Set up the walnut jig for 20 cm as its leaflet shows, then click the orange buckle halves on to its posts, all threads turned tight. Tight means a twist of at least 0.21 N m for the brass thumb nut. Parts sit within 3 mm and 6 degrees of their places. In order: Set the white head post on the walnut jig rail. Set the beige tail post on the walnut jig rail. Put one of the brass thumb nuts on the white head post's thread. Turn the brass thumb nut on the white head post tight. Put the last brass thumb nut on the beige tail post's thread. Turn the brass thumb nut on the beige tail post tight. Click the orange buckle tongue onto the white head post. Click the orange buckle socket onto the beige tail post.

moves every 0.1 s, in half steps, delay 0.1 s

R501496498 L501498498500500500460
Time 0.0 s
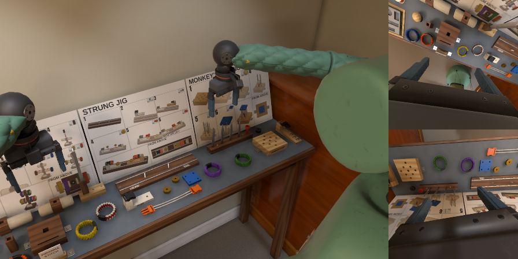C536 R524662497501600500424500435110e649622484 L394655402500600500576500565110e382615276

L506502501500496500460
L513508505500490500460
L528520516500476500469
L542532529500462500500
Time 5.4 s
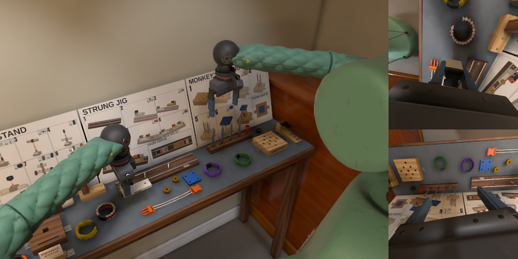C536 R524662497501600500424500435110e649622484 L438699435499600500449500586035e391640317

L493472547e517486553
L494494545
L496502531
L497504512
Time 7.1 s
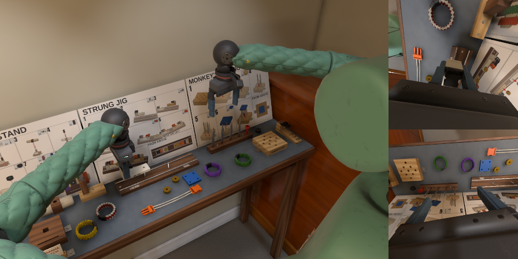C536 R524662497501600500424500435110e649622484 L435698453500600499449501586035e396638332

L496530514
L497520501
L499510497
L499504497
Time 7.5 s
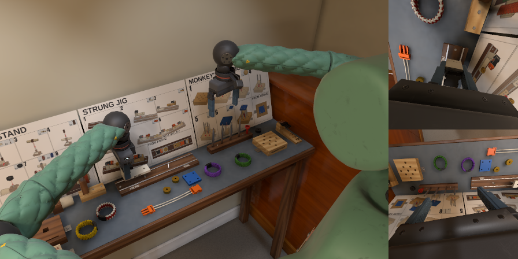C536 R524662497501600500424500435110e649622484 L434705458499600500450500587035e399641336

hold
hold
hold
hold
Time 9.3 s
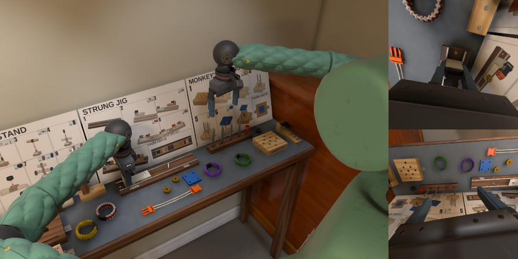C536 R524662497501600500424500435110e649622484 L434712458499600499449500586035e400644336

L501498498
hold
hold
L501498498500500500519
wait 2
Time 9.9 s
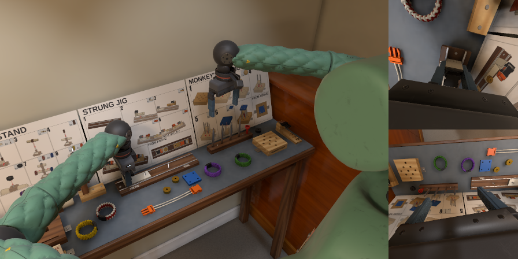C536 R524662497501600500424500435110e649622484 L434713458499600500449500586035e400645336

hold
hold
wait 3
R511502505500500500475 L499484497
R525508513500502500500 L500466496
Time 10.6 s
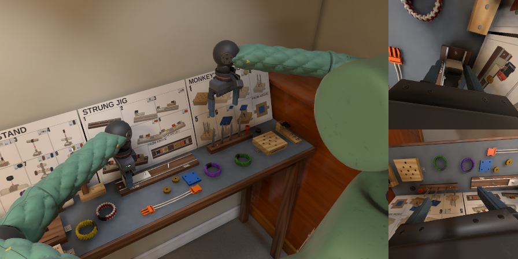C536 R524662497501600500424500435110e649622484 L434713458499600500449500586054e400645336

R548520529500504500500 L500438496
R569528542502506501500 L499416491
R585536551502508501500 L489402476
R589538555500508500500 L475406452
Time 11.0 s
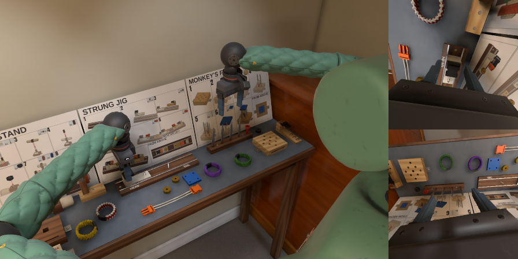C536 R533666503500600500422500437085e658623481 L434702457499600500449500586054e398640336

R590540558500506500500 L460426426
R590538558502506501500 L451444410
R592540559503508499500e548498475 L448454402
R590538558501508498500 L450456403
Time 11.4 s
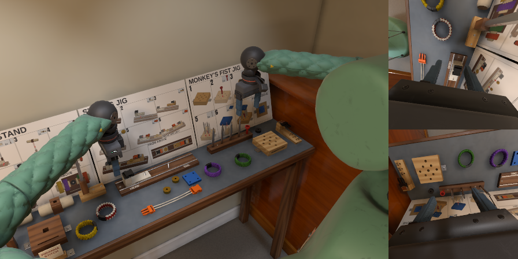C536 R552675515500600500419500441085e673623474 L427687444499600500449500586054e391632322

R595542562500508500500 L449456400
R592542559500508500500 L453460406
R592540559502508501500 L458462415
R589540557502508501500 L463468428499500497500
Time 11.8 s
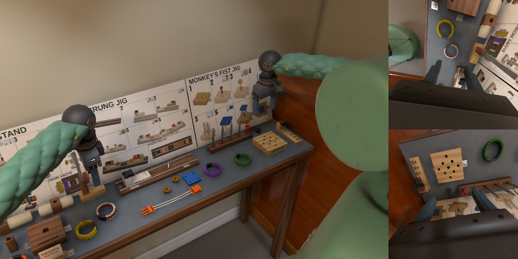C536 R571684528500600499416500446085e683622468 L417678425499600500449499586054e385628302

R577540550502506501500 L473478447
R562544539501504498500 L481484464
R538540523501502498500 L489490480
R518534510 L495494491
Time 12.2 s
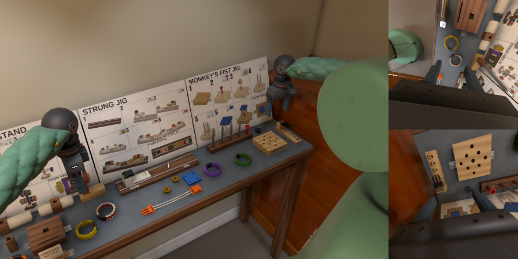C536 R586692538499600500414499449085e689622464 L412673414500600500450500586054e383626290

R506520501 L498498495
R501508498
hold
hold
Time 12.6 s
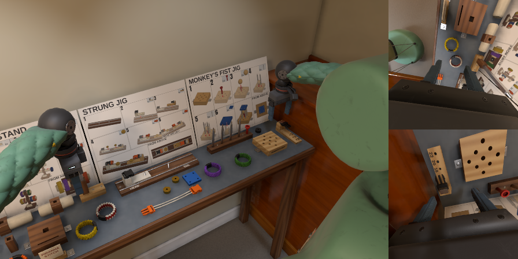C536 R590699541500600500414500450085e689623464 L411673412500600500449501586054e383626289

hold
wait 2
R500494496
R501492494
hold
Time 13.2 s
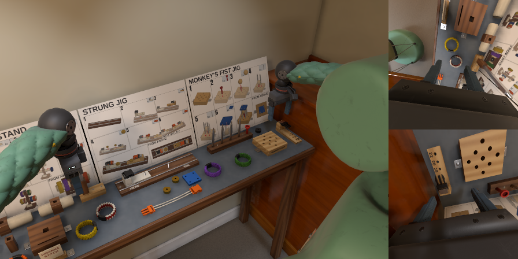C536 R589699540500600500414500450085e689623464 L411673412500600500449501586054e383626289

hold
hold
R504506502500502500492
R507518505
R509536508
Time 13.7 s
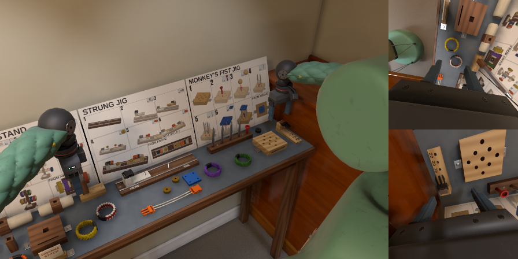C536 R590699540500600500413500450085e690623463 L411673412500600500449500586054e383626289

R511548509
R507554505e479514515
R504554500 Le501496513
R501540498
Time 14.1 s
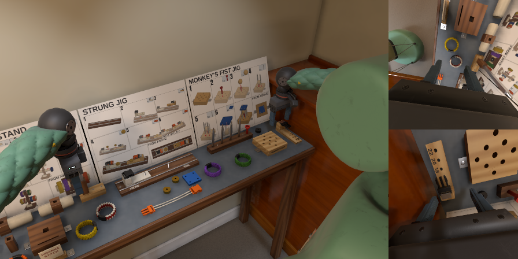C536 R592709542500600500413500451077e688625464 L411673412500600500449500586054e383626289

R500528496
R499514497
R499504497
hold
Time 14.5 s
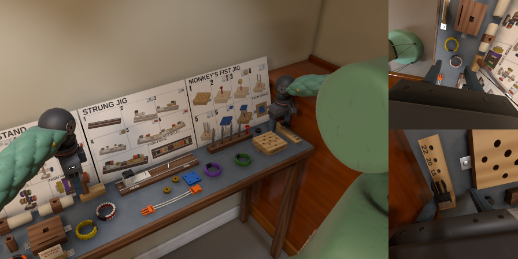C536 R592717542500600500413500451077e687627465 L411673412500600500449500586054e383625289

R499496497502500501460
R501496498502500501460
R501496498500500500460
R499496497500500500466
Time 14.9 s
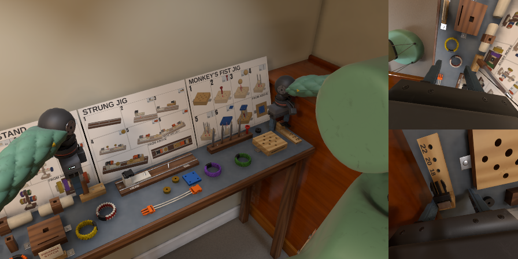C536 R592717542500600500413500451070e687627465 L411673412500600500449500586054e383625289

R499496497
hold
hold
hold
R502482496
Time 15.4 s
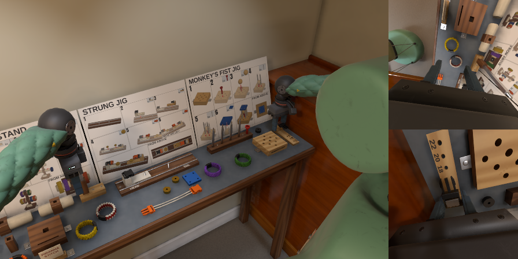C536 R592717542500600500413500451035e687627465 L411673412500600500449501586054e383625289

R502464496
R499432497
R495408496
R485402489500506500500
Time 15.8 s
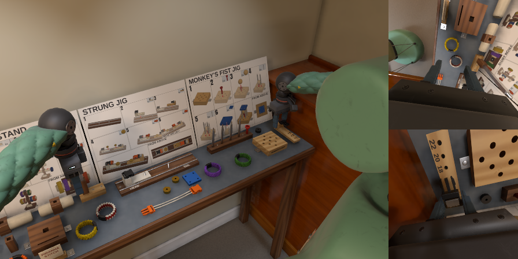C536 R592711542500600501413500450035e689625464 L411673412500600500449501586054e383625289

R471416477498516499500
R443446461498528499500
R421474447500538500500
R405492438500544500500e452514532
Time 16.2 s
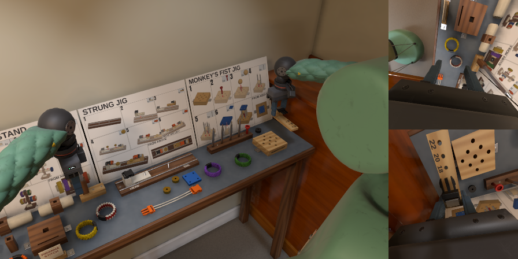C536 R586694538500600500408500460035e688623464 L411673412500600500449500586054e383625289

R402496434499546502500e447514534
R401496432499548502500e439518537
R400496429500548500500e434524537
R399496431500548500500e427526539
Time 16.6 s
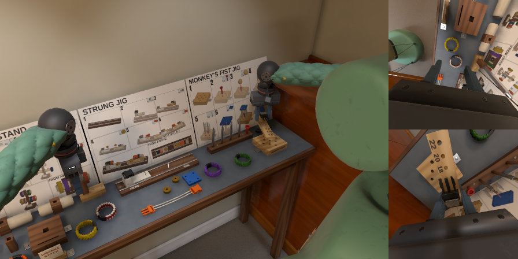C536 R566694525500600500400500492035e680625470 L411673412500600499449501586054e383625289

R399496431499550502500e425520538
R400498434499550502500e422526536
R402496434500548500500e415528536
R401496432500548500500e412528534
